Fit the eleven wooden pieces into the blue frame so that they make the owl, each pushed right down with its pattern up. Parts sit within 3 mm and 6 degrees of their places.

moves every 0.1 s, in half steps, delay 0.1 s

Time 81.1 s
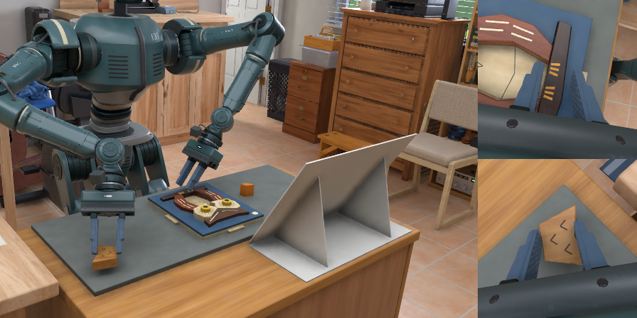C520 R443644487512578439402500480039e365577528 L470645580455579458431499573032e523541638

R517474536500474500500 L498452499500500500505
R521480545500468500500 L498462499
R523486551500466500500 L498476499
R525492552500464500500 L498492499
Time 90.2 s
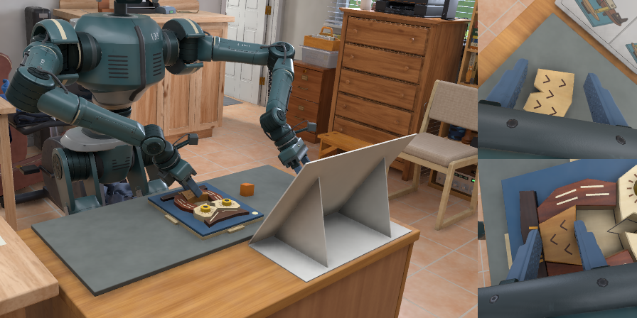C520 R481648575548578540565499424039e391573528 L564649601559578479467500406066e539569677

L500512500
hold
hold
R500502500500500500511 L500500500500500500460
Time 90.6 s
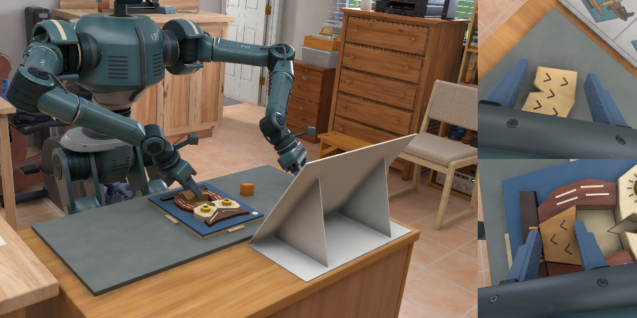C520 R481648575548578540565500424039e391573528 L564651601559578479467500406066e539570676

L500500500500500500460
L500500500500500500460
L500500500500500500460
L500500500500500500460
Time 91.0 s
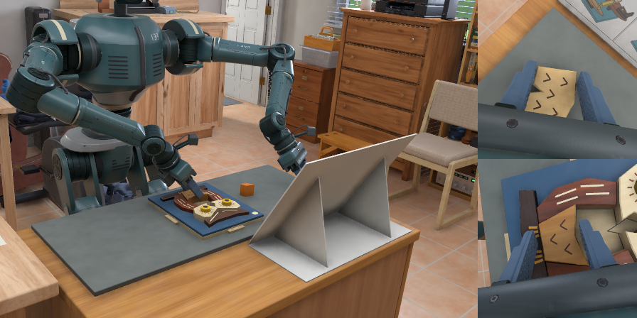C520 R481648575548578540565500424050e391573528 L564651601559578479467500406047e539570676

L500500500500500500490
L500500500500500500490
L500500500500500500490
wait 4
R497478496500502500500 L493482496500504500500
R492456494500506500500 L482466491500510500500
R478438482500518500500e463446492 L466458482500522500500e500490509
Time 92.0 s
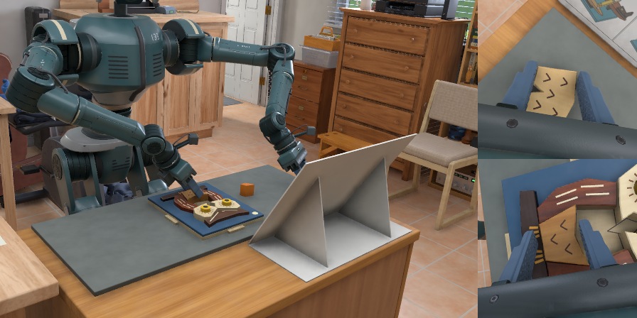C520 R481645574548578540564500423050e389570528 L563648600559578478465500406047e539568678

R465432468500528500520e445436493 L453462478500532500500e499480515
R458440460500534500500e430444495 L448470475500536500500
R454454458500538500500e430460499 L445478471500538500500
R453466457500540500500e428474503 L443484470500538500500
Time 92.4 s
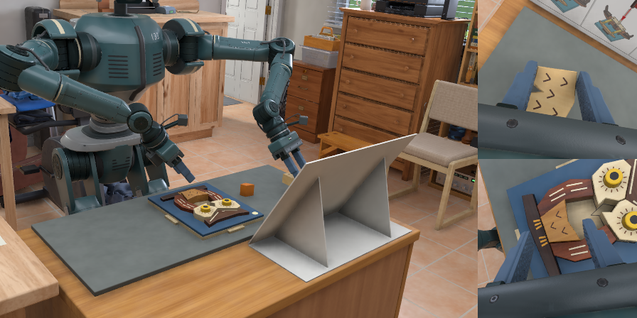C520 R473632567556578528546499411067e376558527 L553641595552578465444500417047e539565680

R453472457500538500500 L442486472500538500500
R453478457502538501500 L444488473500538500500
R454482455500540500500 L445488471500538500500
R453486457500540500500 L442490472500538500500
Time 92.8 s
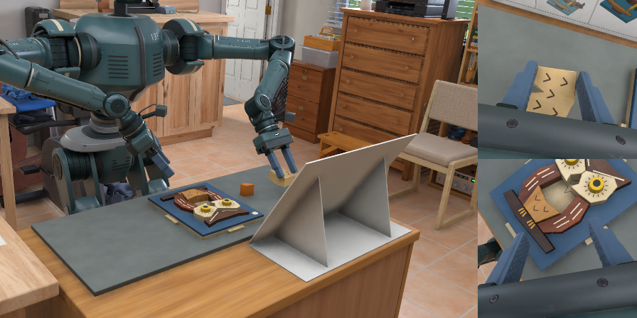C520 R463626558562578511519500402070e360558528 L541638589540578451423500437047e539563680

R453488457500538500500 L442492472500538500500e499486488
R453490457500538500500 L442494474502538501500
R453494457500538500500 L442494472502538501500
R455498461500536500500 L443496475500538500500
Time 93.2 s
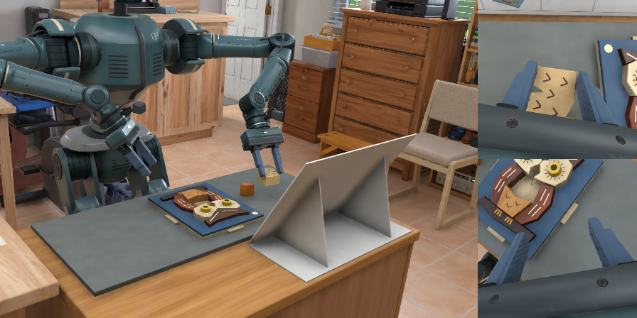C520 R452623548563578493490500401070e346561532 L528636583524578442408500461047e539561677

R462500464500532500500 L444496473500538500500e498488478
R471502473500524500500e476502512 L444498473500538500500e497480471
R480506483500516500500 L444498473500538500500e496482469
R489504490 L443498475500538500500e495496470
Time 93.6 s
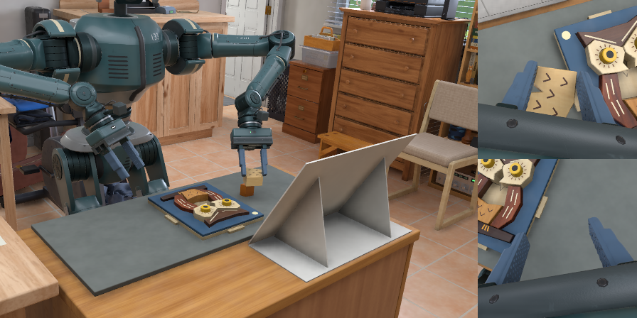C520 R445623541560577480469500405070e340562535 L516635577507578437401500489047e539558672

L441502475500538500500e494498468
R500500500 L442502474500538500500e492488460
R502500501500500500500 L443500475501538498500e492486460
L443502475501538498500e493500462
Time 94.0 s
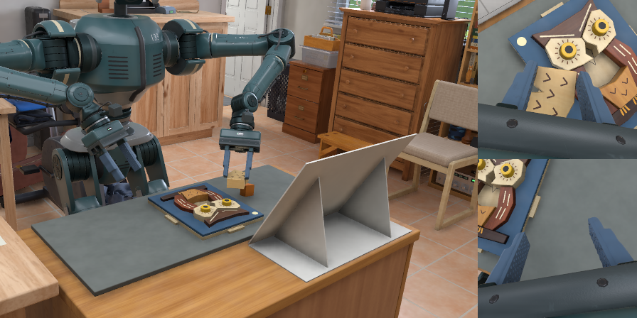C520 R444624540560578479467500406070e340562535 L503635571489578438402500518047e537556664

R500500500 L443504475500538500500e491508461
L442506476502538501500e488502458
L442506476500538500500
L446510478500536500500
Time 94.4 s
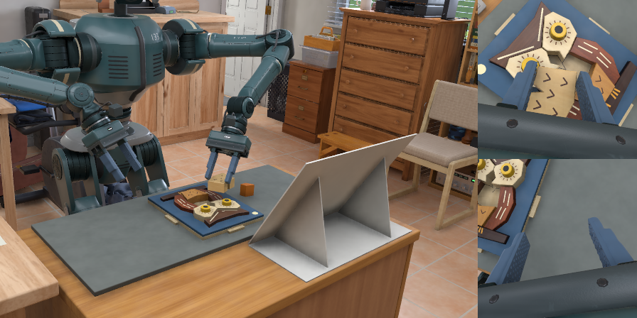C520 R444624540559578479467500406070e340563535 L491636566472578444411500545047e535557654

L454512480500532500500
L466514487500524500500
L477516492500516500500
L488510496
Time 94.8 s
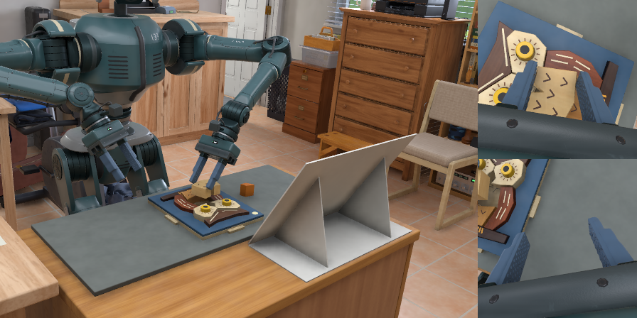C520 R444624540560578479467500406070e340563535 L482639562461578451422500562047e533563649

hold
L500500500
hold
hold
L499504502502502501500
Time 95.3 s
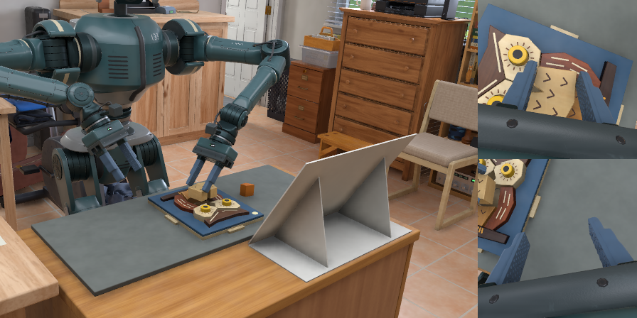C520 R444624540560578479467500406070e340563535 L481640562460578451423500564047e533564648

L497510501504502502500
L500512500
L500514500
L500518500
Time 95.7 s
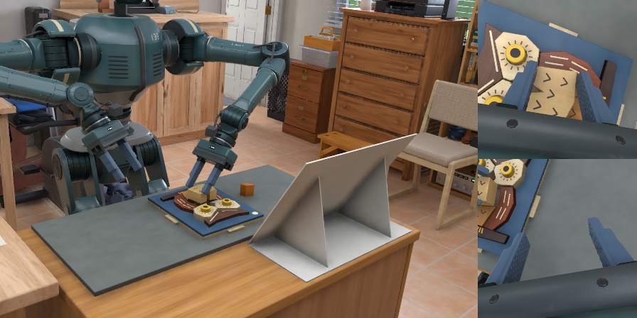C520 R444624540560578479467500406070e340563535 L481642562459578453424499565047e533566648

L500524500
L500526500
L500524500
L500518500
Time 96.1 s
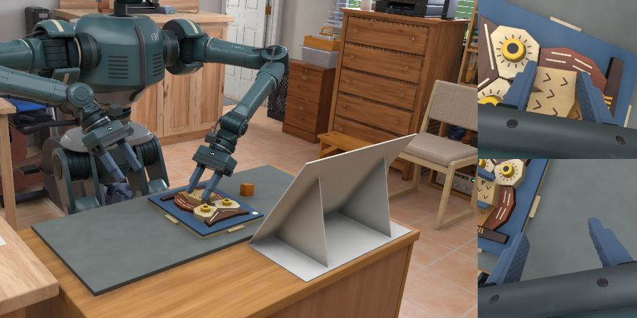C520 R444624540560578479467500406070e340563535 L481647562459578453424498565047e532569647

L502514501500500500500
L502510501
L502504501
hold
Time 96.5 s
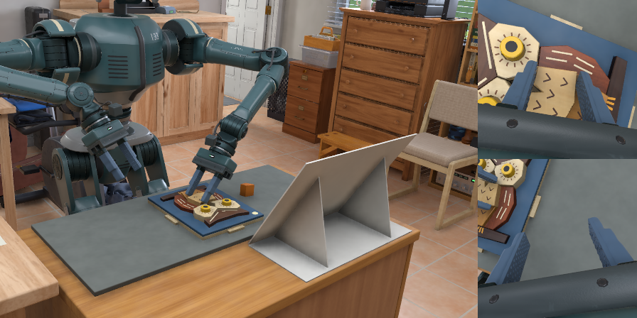C520 R444624540560578479467500406070e340563535 L481648562458577452424499565047e532570647

L500502500
hold
hold
L502502501500500500510
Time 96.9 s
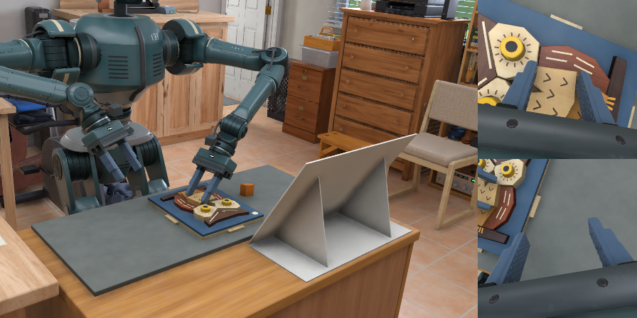C520 R444624540560578479467500406070e340563535 L481648562459578452424499564047e532569647

hold
L500502500
hold
L501494503
